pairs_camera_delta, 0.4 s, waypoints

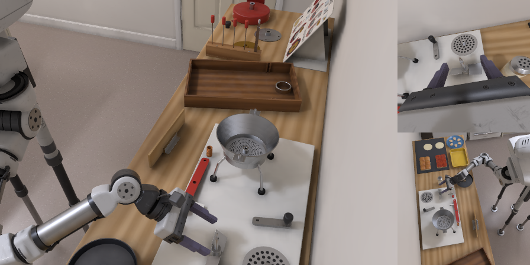R 21 238 809, 80 54 26, -22 66 -71, 75. Base. Camera 1671, 0 -73 -69

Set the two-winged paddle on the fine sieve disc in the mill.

position x=+22 y=+18 z=+20 rotation rx=+0.0 ry=-0.4 rz=-0.4 grip=-40 | base forward=+0 left=+0 turn_left=+0.0
